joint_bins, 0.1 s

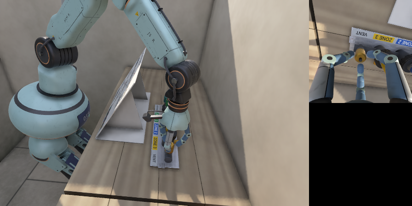R joints 30 31 94 7 47 -105, 444 -261 81, 0 0 -100, 32 95 0, 36, tips 0 -26 146, 23 14 146, -22 13 146. Torso joints 234. Base. Camera 370 -713 521, 1 85 -53, 100 4 8

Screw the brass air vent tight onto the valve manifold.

128 128 128 128 128 128 66 128 128 128 128 128 128 128 128 128 128 128 128 128
